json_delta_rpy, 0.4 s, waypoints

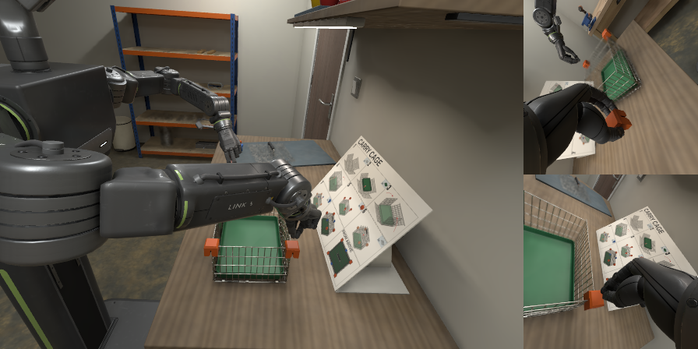R 618 -120 1010, 0 0 -100, 59 81 0, 0, tips 13 37 104, 20 41 105, 5 40 105, -8 36 47, -19 36 43. L 436 246 989, 23 8 -97, -33 95 0, 26, tips 13 -19 104, 20 -57 106, 5 -57 105, -8 -35 48, -18 -35 43. Base. Camera 525 -568 1409, 2 87 -49, 100 1 6

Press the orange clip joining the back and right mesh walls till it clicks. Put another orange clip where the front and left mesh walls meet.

{"right": {"position": {"x": -0.6, "y": -0.2, "z": 0.1}, "thumb": {"thumb_x": 0.0, "thumb_y": 1.0, "thumb_z": -1.0}, "index": {"index_x": 0.0, "index_y": -1.0, "index_z": 0.0}, "middle": {"middle_x": -1.0, "middle_y": 0.0, "middle_z": 0.0}, "ring": {"ring_x": 0.1, "ring_y": -1.7, "ring_z": 2.7}, "little": {"little_x": 1.0, "little_y": -1.0, "little_z": 1.9}}, "left": {"position": {"x": -8.3, "y": -103.7, "z": 14.2}, "rotation": {"roll": -0.3, "pitch": 0.0, "yaw": -14.0}, "grip": 0.14, "thumb": {"thumb_x": 1.1, "thumb_y": -13.8, "thumb_z": -3.1}, "index": {"index_x": -0.8, "index_y": 6.7, "index_z": -1.5}, "middle": {"middle_x": -0.7, "middle_y": 6.8, "middle_z": -2.4}, "ring": {"ring_x": -0.1, "ring_y": -0.1, "ring_z": -0.2}, "little": {"little_x": 0.6, "little_y": 0.8, "little_z": 0.5}}, "base": {"forward": 0.0, "left": 0.1, "turn_left": 0.0}}
